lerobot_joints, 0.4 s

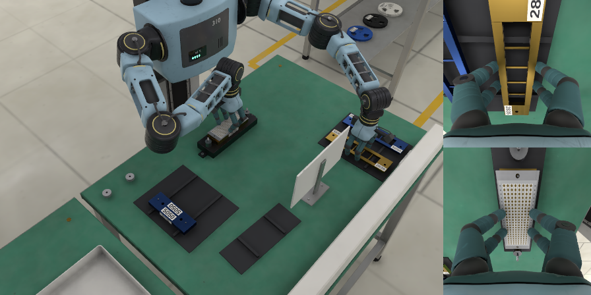R joints 71 24 -90 132 -108 96 100, 260 -25 64, 0 -1 -100, -99 -11 0, 36, tips 19 -25 131, 19 27 131, -19 26 131, -19 -26 131. L joints 79 28 -89 51 -95 80 -60, 608 246 23, 0 0 -100, 10 -99 0, 52, tips 19 34 131, 19 -35 131, -19 -35 131, -19 34 131. Torso joints 680. Base. Camera 1042 -748 1108, -50 45 -74, 66 75 0
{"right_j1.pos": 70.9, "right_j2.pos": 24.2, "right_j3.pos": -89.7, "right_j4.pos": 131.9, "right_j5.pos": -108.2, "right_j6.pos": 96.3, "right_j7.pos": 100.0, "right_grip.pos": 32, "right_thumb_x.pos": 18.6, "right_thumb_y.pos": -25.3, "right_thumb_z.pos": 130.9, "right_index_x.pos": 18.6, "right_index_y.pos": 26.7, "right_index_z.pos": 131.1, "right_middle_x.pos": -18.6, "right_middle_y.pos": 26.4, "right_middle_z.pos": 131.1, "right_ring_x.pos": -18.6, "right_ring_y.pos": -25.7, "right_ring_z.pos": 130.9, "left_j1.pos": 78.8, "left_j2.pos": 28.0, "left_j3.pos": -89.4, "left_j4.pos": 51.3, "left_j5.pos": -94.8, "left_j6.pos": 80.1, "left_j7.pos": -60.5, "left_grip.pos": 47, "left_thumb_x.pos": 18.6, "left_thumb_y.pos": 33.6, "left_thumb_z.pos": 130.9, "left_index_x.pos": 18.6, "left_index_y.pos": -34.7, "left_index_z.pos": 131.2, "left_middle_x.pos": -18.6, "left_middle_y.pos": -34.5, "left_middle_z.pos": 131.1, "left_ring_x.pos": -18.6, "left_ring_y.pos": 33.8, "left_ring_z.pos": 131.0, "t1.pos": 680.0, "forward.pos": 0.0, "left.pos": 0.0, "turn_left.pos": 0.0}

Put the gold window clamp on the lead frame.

{"right_j1.pos": 70.5, "right_j2.pos": 24.2, "right_j3.pos": -90.4, "right_j4.pos": 131.6, "right_j5.pos": -109.1, "right_j6.pos": 95.7, "right_j7.pos": 99.9, "right_grip.pos": 19, "right_thumb_x.pos": 18.6, "right_thumb_y.pos": -19.3, "right_thumb_z.pos": 129.4, "right_index_x.pos": 18.6, "right_index_y.pos": 16.8, "right_index_z.pos": 128.6, "right_middle_x.pos": -18.6, "right_middle_y.pos": 17.4, "right_middle_z.pos": 128.8, "right_ring_x.pos": -18.6, "right_ring_y.pos": -16.7, "right_ring_z.pos": 128.6, "left_j1.pos": 78.9, "left_j2.pos": 28.0, "left_j3.pos": -89.4, "left_j4.pos": 51.4, "left_j5.pos": -94.8, "left_j6.pos": 80.1, "left_j7.pos": -60.4, "left_grip.pos": 34, "left_thumb_x.pos": 18.6, "left_thumb_y.pos": 19.1, "left_thumb_z.pos": 127.7, "left_index_x.pos": 18.6, "left_index_y.pos": -10.0, "left_index_z.pos": 125.3, "left_middle_x.pos": -18.6, "left_middle_y.pos": -9.8, "left_middle_z.pos": 125.2, "left_ring_x.pos": -18.6, "left_ring_y.pos": 10.4, "left_ring_z.pos": 125.3, "t1.pos": 680.1, "forward.pos": 0.0, "left.pos": 0.0, "turn_left.pos": 0.0}
